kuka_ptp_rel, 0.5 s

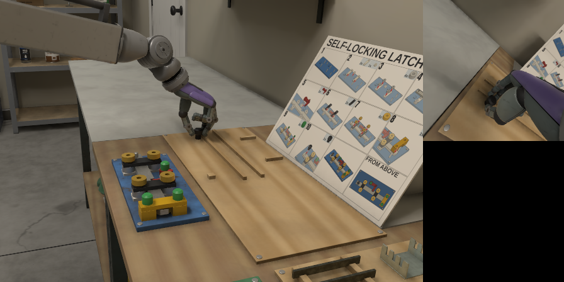R joints -81 76 245 -15 -41 25, 198 803 23, 0 0 -100, 44 90 0, 16, tips 15 33 121, 23 65 123, 6 63 123, -9 31 75, -17 31 66. Torso joints 705. Base. Camera 919 89 376, -64 68 -35, 72 69 3

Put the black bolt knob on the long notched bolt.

PTP_REL {A1 0.03, A2 1.02, A3 -4.4, A4 0.32, A5 -0.97, A6 -0.44}
GRIP(1.4)
SET_index({index_x 0.2, index_y -1.1, index_z -1.0})
SET_ring({ring_x 0.2, ring_y -1.3, ring_z -4.2})
SET_little({little_x 0.2, little_y -0.5, little_z -5.0})
